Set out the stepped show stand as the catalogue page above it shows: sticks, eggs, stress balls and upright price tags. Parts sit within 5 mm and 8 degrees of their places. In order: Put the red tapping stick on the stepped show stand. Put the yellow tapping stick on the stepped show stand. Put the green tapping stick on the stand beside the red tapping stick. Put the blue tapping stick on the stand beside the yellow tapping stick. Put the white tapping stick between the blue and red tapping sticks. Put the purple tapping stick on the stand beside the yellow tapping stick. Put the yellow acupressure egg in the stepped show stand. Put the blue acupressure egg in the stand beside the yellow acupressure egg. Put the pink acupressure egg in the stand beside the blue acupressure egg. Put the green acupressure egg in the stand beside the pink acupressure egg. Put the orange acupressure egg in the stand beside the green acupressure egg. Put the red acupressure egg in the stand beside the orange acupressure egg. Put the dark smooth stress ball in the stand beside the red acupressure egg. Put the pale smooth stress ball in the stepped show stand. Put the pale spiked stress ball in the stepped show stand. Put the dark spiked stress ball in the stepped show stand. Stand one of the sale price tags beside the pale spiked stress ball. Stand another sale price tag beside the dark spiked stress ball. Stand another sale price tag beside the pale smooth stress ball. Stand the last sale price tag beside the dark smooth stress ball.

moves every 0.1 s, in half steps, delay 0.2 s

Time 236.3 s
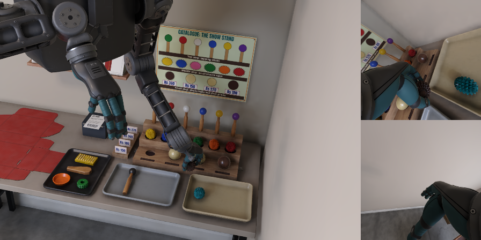C532 R467628446499600501568501427096t515488623i521606624m504606625r487607622e366596431 L524769593485597517424500436048t516483625i522420626m504420626r490460566e470670631

L419498574500524500500e474438572
L417498573500522500500
L417496573500522500500
L419496574500522500500
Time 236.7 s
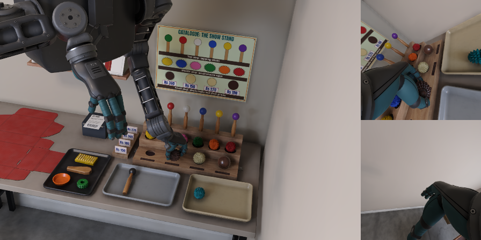C532 R467628446499600501568501427096t515488623i521606624m504606625r487607622e367596431 L508768608488597519414500449048t516483625i522420626m504420626r490460566e464658646

L417500573500524500500
L422506571500522500500
L437526560500518500500
L458546547500512500500
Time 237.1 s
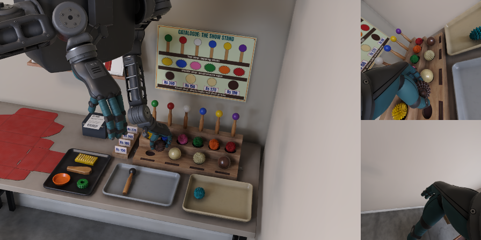C532 R467628446499600501568501427096t515488623i521606624m504606625r487607622e367596431 L491768623492597521407500464048t516483625i522420626m504420626r490460566e461646654

L478548526
L493534512500502500500
L499516502
L500506500
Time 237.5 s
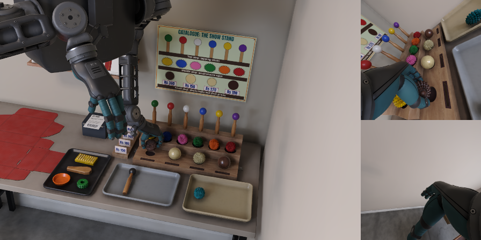C532 R467628446499600500568501427096t515488623i521606624m504606625r487607622e367596431 L486776630493597521405500469048t516483625i522420626m504420626r490460566e460648653

hold
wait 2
L501508498t499501499
L500516496
L500520496t498501499
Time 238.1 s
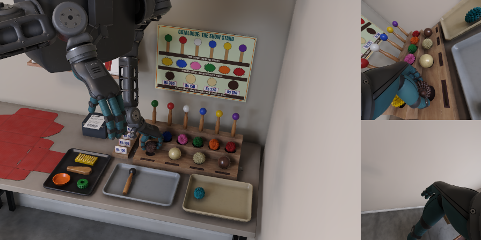C532 R467628446499600500568501427096t515488623i521606624m504606625r487607622e367596431 L486777630493597521405500469048t516483625i522420626m504420626r490460566e460649652

L499518497t499497499
L500512500t499494500i500502500m500502500
Lt500493500i500503500m500503500
hold
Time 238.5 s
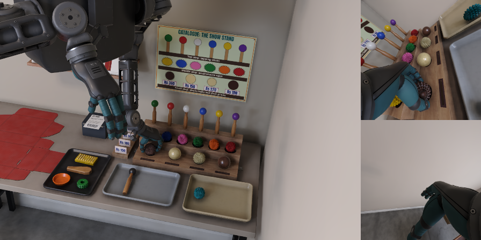C532 R467628446499600500568501427096t515488623i521606624m504606625r487607622e367596431 L486780629493597521405500469050t515487624i521423626m504422626r490460566e461652650

hold
Lt500496500i500502500m500503500
Lt500499500i500501500m500501500
Lt500501500i500499500m500499500
Lt500503500i500497500m500497500
L500492500t500505500i500495500m500495500
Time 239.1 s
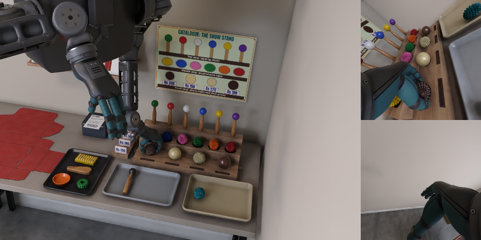C532 R467628446499600500568501427096t515488623i521606624m504606625r487607622e367596431 L485781629493597521405500469049t515486625i522422626m504421627r490460566e461652650

L500482500t500507500i501493500m501493499
L501464498t500504500m502496499
L500452496i501498500e502466527
L497450486
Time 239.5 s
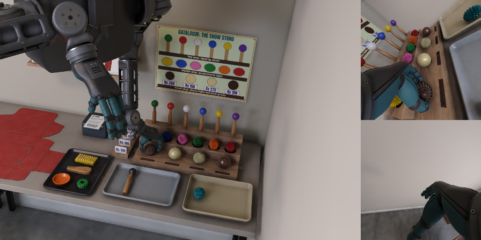C532 R467628446499600501568501427096t515488623i521606624m504606625r487607622e367596431 L485778629493597521405500469062t515492625i522415626m504414626r490460566e460651651

L496456474m501500499
L494470469i501500499
L495484476
hold
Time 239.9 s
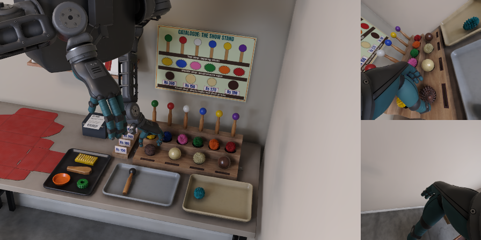C532 R467628446499600501568501427096t515488623i521606624m504606625r487607622e367596431 L485769625493597521405500469063t515492625i523415626m506414625r490460566e460645655

hold
hold
L500500500
L501500492498502499500
L506502476494506498500
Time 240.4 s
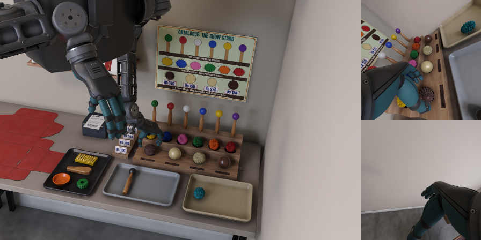C532 R467628446499600501568501427096t515488623i521606624m504606625r487607622e367596431 L484768623493597521405500469063t515492625i524414625m506414625r490460566e459645654

L511504448488512497500
L516504420483518495500
L518500390477524492500
L520496365470528489500e525534482
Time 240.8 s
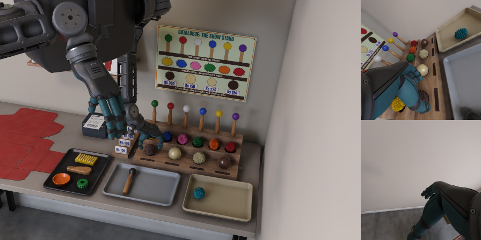C532 R467628446499600501568501427096t515488623i521606624m504606625r487607622e367596431 L486768616495599516403500475063t515492625i524414625m506414625r490460566e459646654

L517488338463536489500e533538479
L514476319460542487500e538542477
L504460302456548486500e540544471
L491442290451554483500e544546467
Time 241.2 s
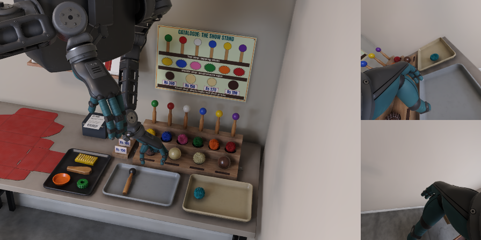C532 R467628446499600500568501427096t515488623i521606624m504606625r487607622e367596431 L490766582505600491400505500063t515492625i524414625m506414625r490460566e466655649

L474426285449562483500e551546463
L454410290448568480500e557548459
L435394301449572476500e563546453
L413384320450576474500e568542448
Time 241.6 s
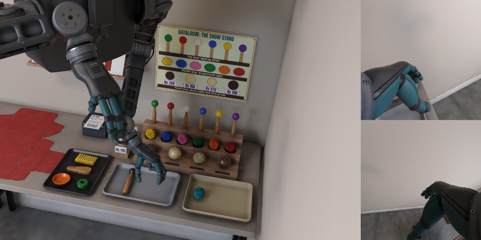C532 R467628446499600500568501427096t515488623i521606624m504606625r487607622e367596431 L487755543506592460407519531063t515492625i524414625m506414625r490460566e472662643

L393380346452580471500e573538446
L378386379455584468500
L367396413459584463500
L364412447463584458500
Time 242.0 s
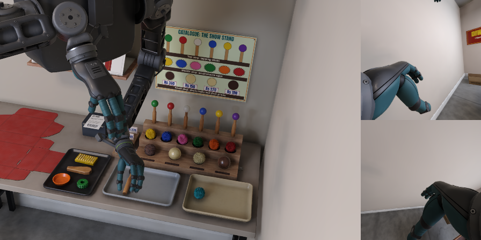C532 R467628446499600500568501427096t515488623i521606624m504606625r487607622e367596431 L465729505490571430445554564063t515492625i524414625m506414625r490460566e488672630

L367432481469584456500
L377458509473582452500e587506439
L395484534477578447500e583500442
L414508550480572444500e581494441
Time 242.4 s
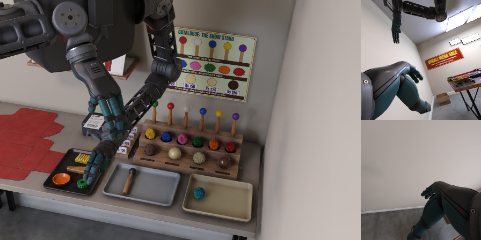C532 R467628446499600500568501427096t515488623i521606624m504606625r487607622e367596431 L441714498470562427497576565063t515492625i524414625m506414625r490460566e500675621

L440528559484566441500e581486441
L462544564486558442500
L486554564488552441500
L507560561489546443500
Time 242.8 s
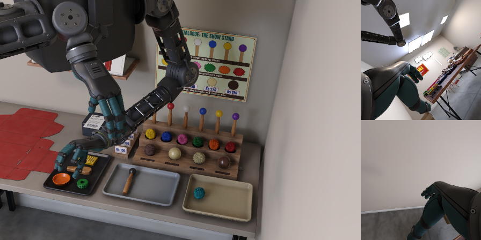C532 R467628446499600500568501427096t515488623i521606624m504606625r487607622e367596431 L424718510463567436559570539063t515492625i524414625m506414625r490460566e519673608

L525560554488540445500
L537560546490534448500
L545554538490528452500e549472466
L548546531492524457500
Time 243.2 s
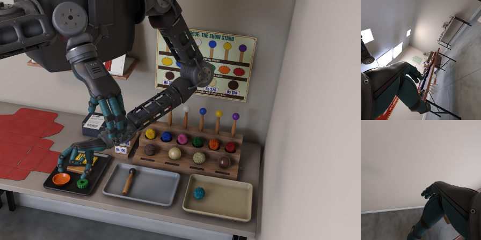C532 R467628446499600500568501427096t515488623i521606624m504606625r487607622e366596431 L428730521473575439589543513063t515492625i524414625m506414625r490460566e530668600

L547538522491518464500
L542530518492516468500
L537524516493512475500
L531516509495508481500e519484486
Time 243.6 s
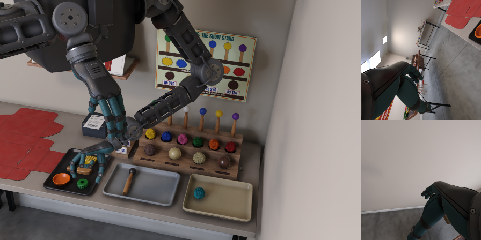C532 R467628446499600500568501427096t515488623i521606624m504606625r487607622e366596431 L437738525483577438598521499063t515492625i524414625m506414625r490460566e537664596

L519512506498504488500
hold
hold
hold
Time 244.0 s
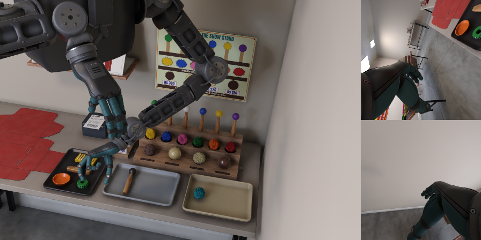C532 R467628446499600500568501427096t515488623i521606624m504606625r487607622e366596431 L443741527489576436599509493063t515492625i524414625m506414625r490460566e540661594

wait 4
L499500502498502499500
L496502505497502501500
L490504509496504505500
L484506513495506507500
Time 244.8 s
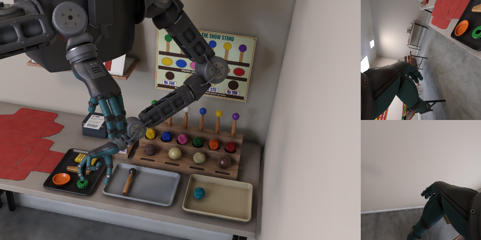C532 R467628446499600501568501427096t515488623i521606624m504606625r487607622e366596431 L443741527489576436599509493063t515492625i524414625m506414625r490460566e540661594

L479506519493508506500
L473508528492510508500
L469510537492514509500
L466512544493518510500
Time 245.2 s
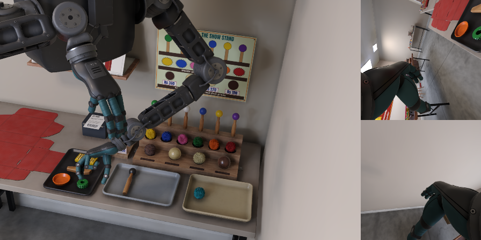C532 R467628446499600500568501427096t515488623i521606624m504606625r487607622e366596431 L440742530484573434599512489063t515492625i524414625m506414625r490460566e539663596

L459514556493522510500e485510509
L455516570495526511500e481514518
L451520590497532512500e479514524
L451524605500536511500e477514523
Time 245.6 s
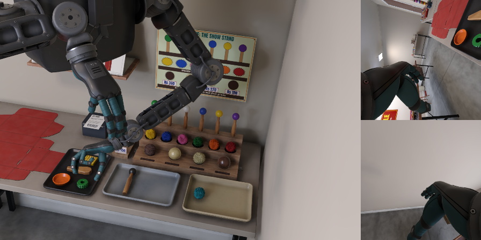C532 R467628446499600500568501427096t515488623i521606624m504606625r487607622e366596431 L432744538471568433596517477063t515492625i524414625m506414625r490460566e536664597

L454526613502540510500e476512520
L456528629506544507500e475514522
L463532643509548504500e475512522
L473536656511552500500e475512522
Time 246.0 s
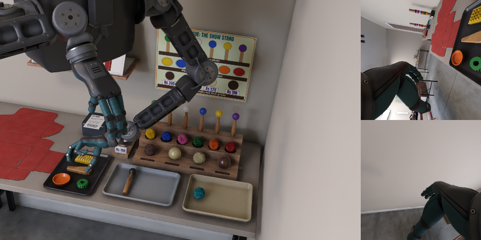C532 R467628446499600500568501427096t515488623i521606624m504606625r487607622e366596431 L422748559451565442586524455063t515492625i524414625m506414625r490460566e532667603

L484538665515554495500e473510523
L497538670517556492500e473510523
L512538672517558485500e473508523
L526540670517560481500e473510523
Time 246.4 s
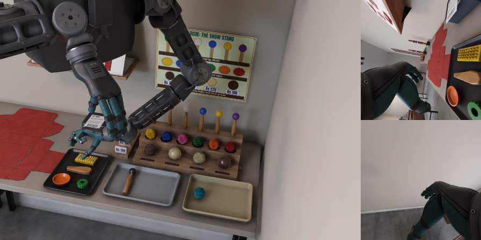C532 R467628446499600501568501427096t515488623i521606624m504606625r487607622e366596431 L415756595433569472562530427063t515492625i524414625m506414625r490460566e525670609

L542538663518558477500e472508525
L555536653517556475500e473506523
L564532640514556471500e473504523
L570528623510554467500e474506521
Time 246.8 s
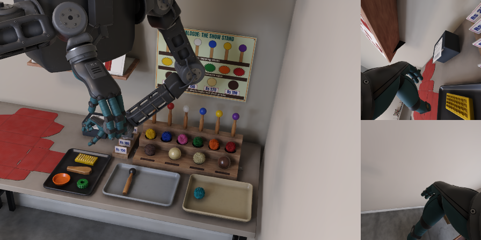C532 R467628446499600501568501427096t515488623i521606624m504606625r487607622e366596431 L420763627436577503536533413063t515492625i524414625m506414625r490460566e521671613

L572522607508550466500e475504522
L577518591505546467500e476502520
L575516575502542468500e477502518
L569512557500538470500e480502516
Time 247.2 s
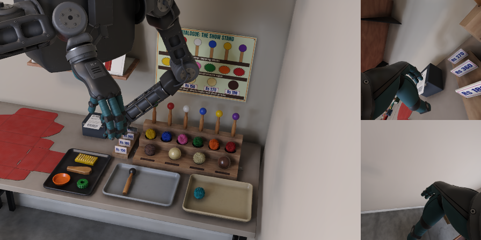C532 R467628446499600501568501427096t515488623i521606624m504606625r487607622e366596431 L437769656463588531507536407063t515492625i524414625m506414625r490460566e515672619

L561508545496534472500e482502516
L554504536495530476500e483500515
L547504527496526479500e486500512
L538502518496520483500e488500508
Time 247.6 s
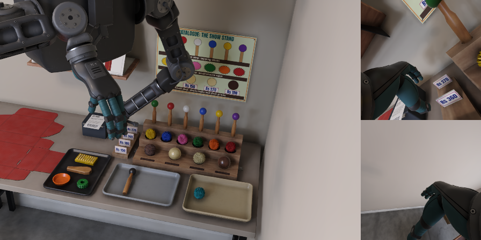C532 R467628446499600501568501427096t515488623i521606624m504606625r487607622e366596431 L452771668490593536490535407063t515492625i524414625m506414625r490460566e512672623

L528502512497514488500e491500507
L518498508498510490500e493498506
L509500504
hold
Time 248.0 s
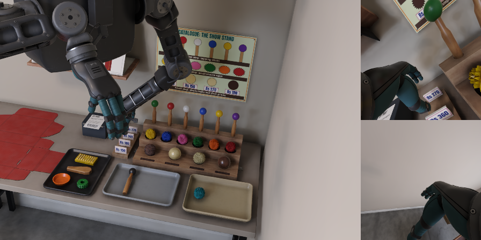C532 R467628446499600500568501427096t515488623i521606624m504606625r487607622e366596431 L459772671504594534482534408063t515492625i524414625m506414625r490460566e510671624

L502500501
hold
hold
hold
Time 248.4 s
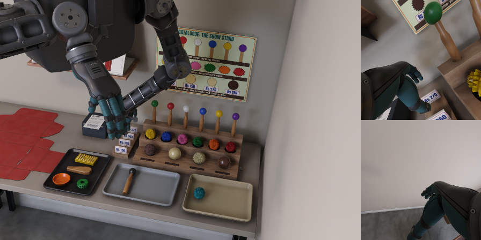C532 R467628446499600501568501427096t515488623i521606624m504606625r487607622e366596431 L461772671507594534481534408063t515492625i524414625m506414625r490460566e510671624

Lt501498499i497504500m498504500
Lt502485500i498505501m498505501
Lt501488501i498505501m498505501
Lt500489500i499506500m499505500
Lt501489500i499507500m500506500
Lt501488500i500507500m500506500
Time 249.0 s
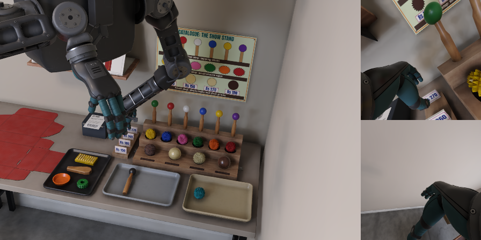C532 R467628446499600500568501427096t515488623i521606624m504606625r487607622e366596431 L461772671507594534481534408046t516481625i521420626m504419626r490460566e510671624

Lt501489500m500505500
Lt502489499
Lt502488498
hold
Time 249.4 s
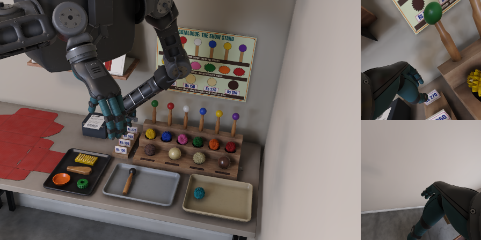C532 R467628446499600501568501427096t515488623i521606624m504606625r487607622e366596431 L461772671507594534481534408026t517467625i521427626m504426626r490460566e510671624

hold
hold
L500510500500502500500
L502524501498504499500
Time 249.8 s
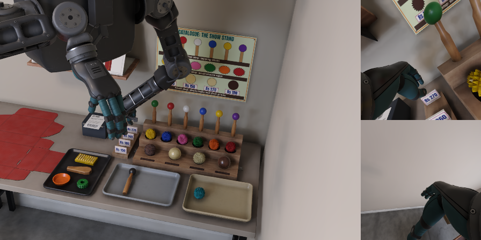C532 R467628446499600501568501427096t515488623i521606624m504606625r487607622e366596431 L461772671507594534481534408015t519458623i521428626m504427626r490460566e510671624

L500538500498504499500
L501544498
L501540498
L500530500
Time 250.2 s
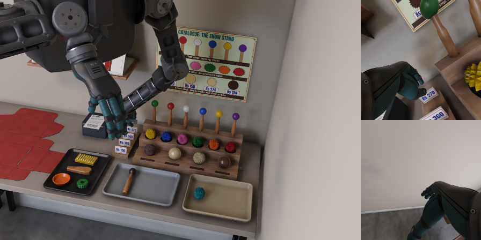C532 R467628446499600501568501427096t515488623i521606624m504606625r487607622e366596431 L461777671508594533479534408015t519457623i521428626m504427626r490460566e504674622

L500516500
hold
hold
hold
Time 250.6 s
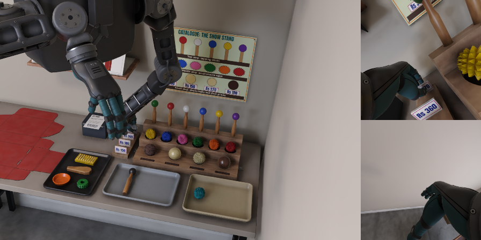C532 R467628446499600501568501427096t515488623i521606624m504606625r487607622e367596431 L461782671508594533479534408015t519457623i521428626m504427626r490460566e501675621

Lt501494498i500506500m500506500
Li500505500m500505500
Li500505500m500505500
Li500505499m500504499
Li500504500m500503500
